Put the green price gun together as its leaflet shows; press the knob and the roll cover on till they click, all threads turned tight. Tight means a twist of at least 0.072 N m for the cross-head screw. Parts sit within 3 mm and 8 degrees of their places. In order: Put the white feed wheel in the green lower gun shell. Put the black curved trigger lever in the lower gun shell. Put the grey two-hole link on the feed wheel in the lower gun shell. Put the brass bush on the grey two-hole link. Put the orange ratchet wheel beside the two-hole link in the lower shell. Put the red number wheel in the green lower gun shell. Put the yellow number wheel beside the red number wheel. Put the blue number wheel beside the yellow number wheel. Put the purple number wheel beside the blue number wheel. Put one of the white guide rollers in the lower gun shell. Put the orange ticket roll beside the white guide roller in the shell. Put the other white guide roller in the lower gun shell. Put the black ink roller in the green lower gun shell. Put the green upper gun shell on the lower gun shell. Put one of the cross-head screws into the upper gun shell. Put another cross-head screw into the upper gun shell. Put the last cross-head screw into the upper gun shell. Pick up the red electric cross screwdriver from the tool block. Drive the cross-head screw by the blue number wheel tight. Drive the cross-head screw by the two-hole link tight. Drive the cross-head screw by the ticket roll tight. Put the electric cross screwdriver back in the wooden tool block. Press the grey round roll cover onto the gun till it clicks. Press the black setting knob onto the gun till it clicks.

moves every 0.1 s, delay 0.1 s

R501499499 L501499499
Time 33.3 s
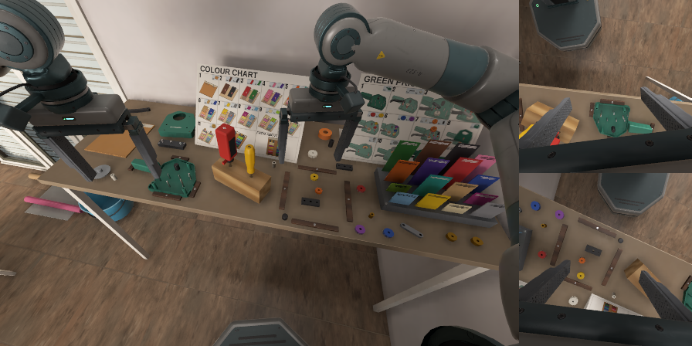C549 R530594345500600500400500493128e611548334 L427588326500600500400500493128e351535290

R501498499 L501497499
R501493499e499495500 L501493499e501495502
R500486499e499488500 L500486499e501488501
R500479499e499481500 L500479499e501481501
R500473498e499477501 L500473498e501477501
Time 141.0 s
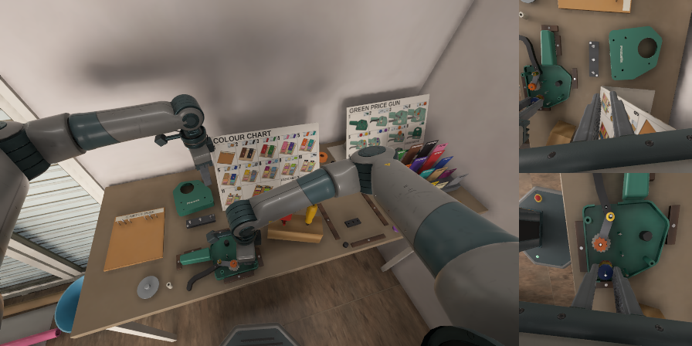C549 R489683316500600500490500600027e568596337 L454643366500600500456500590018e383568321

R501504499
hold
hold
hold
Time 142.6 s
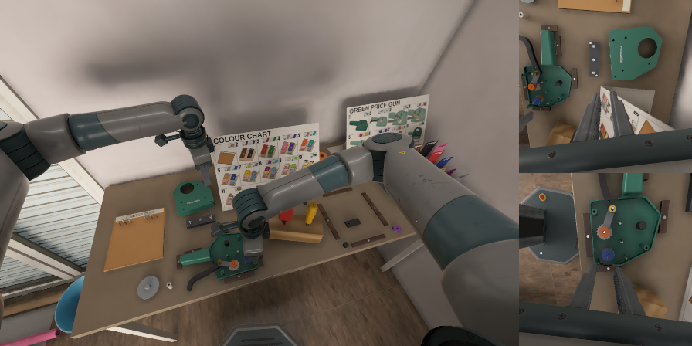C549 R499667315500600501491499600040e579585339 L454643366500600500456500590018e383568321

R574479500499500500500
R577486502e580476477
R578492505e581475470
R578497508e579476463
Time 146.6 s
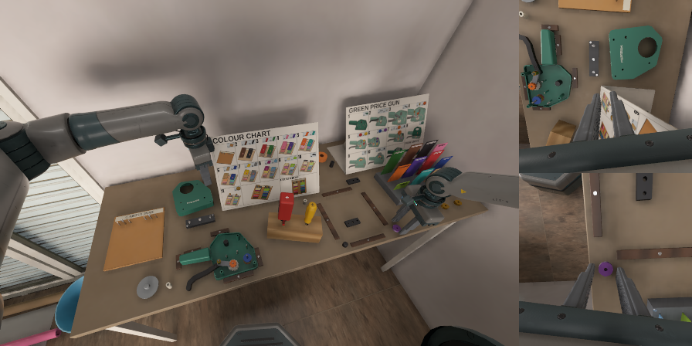C549 R629686347500600500490500600040e655565285 L454643367500600500456500590018e382568321

R499506499
R499505499
hold
R499501499
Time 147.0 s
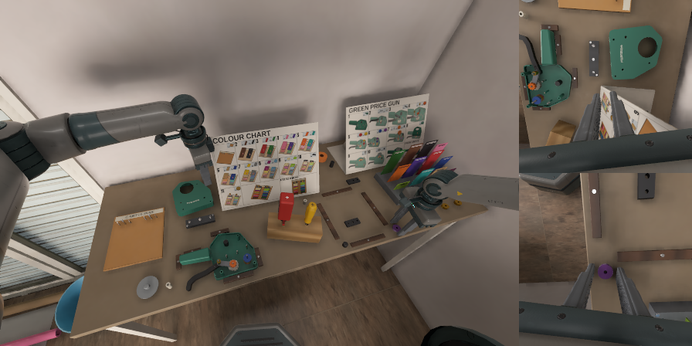C549 R629689347500600500490500600040e654567286 L454643366500600500456500590018e382568321

R499500499
R499500499500500500460
R499499499
hold
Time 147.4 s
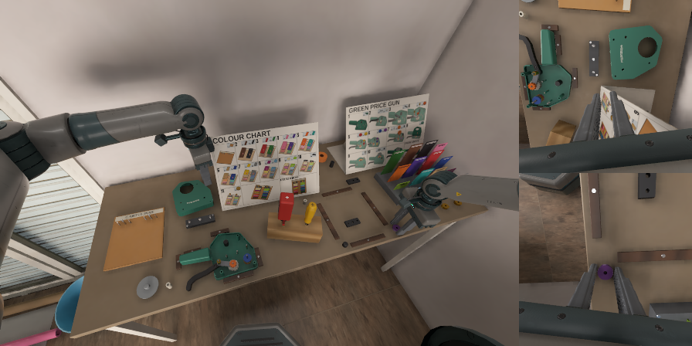C549 R629689347500600500491500600026e654567286 L454643367500600500456500590018e382568321

hold
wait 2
R499485499
R498470499
R491456497
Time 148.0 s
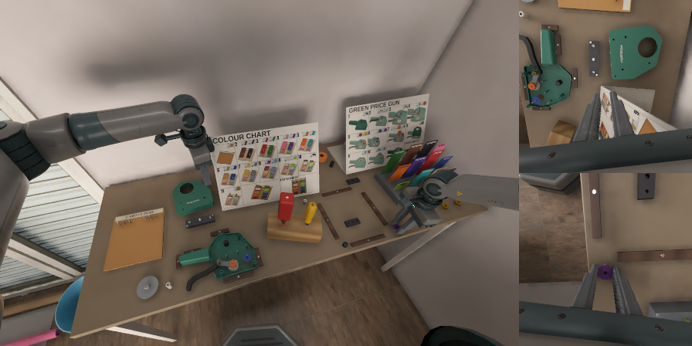C549 R628685347500600500491500600026e655565284 L454643366500600500456500590018e382568321

R480450493
R462453489e504483495
R445460484
R432468480
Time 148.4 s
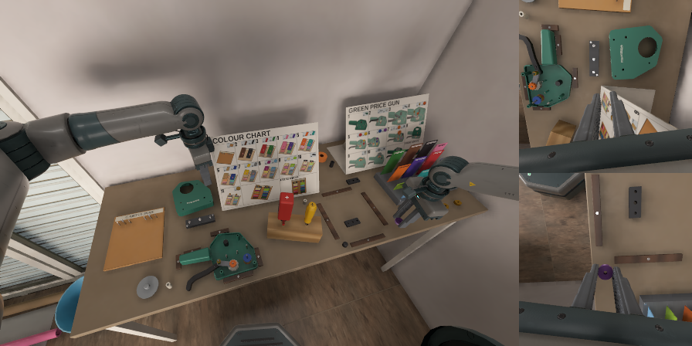C549 R618670344500600501491499600026e657560281 L453643367500600500456500590018e382568321

R426475478
R424480476
R424483474500500500500e483503534
R424485473
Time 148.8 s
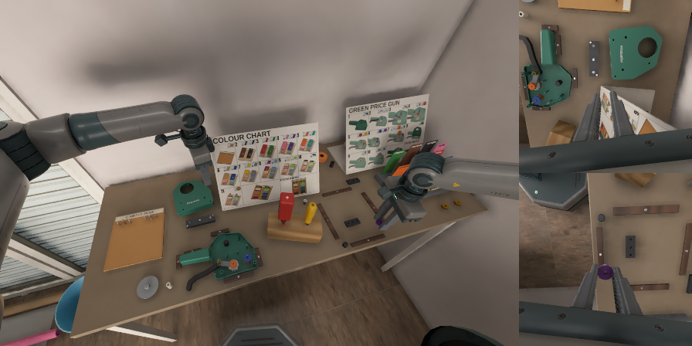C549 R593663336500600500491500600026e654560288 L454643367500600500456500590018e382568321

R423487472
R423489472
R422491473e459513555
R422494475e450515559
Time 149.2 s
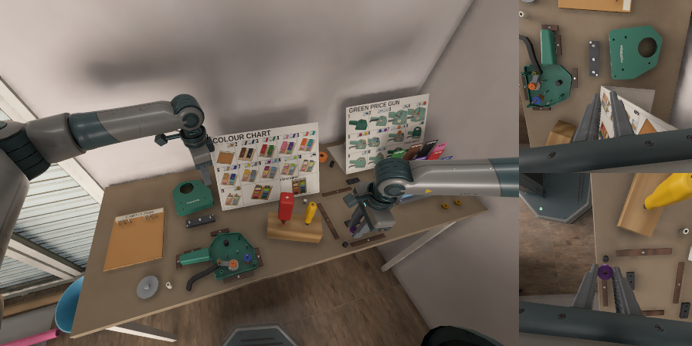C549 R567659327501600501491499600026e644563304 L454643367500600500456500590018e382568321

R421496477e441517561
R420498480e433519560
R419499484e426522556
R419501486e421521551
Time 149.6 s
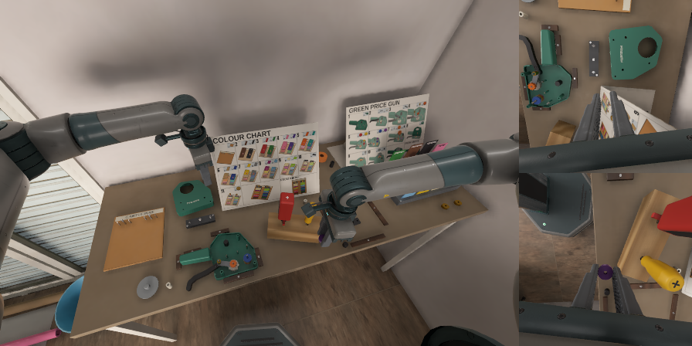C549 R541658320501600500491500600026e622569324 L454643366500600500456500590018e382568321

R419503488e418522544
R419506491e416520537
R420510492
R422515494
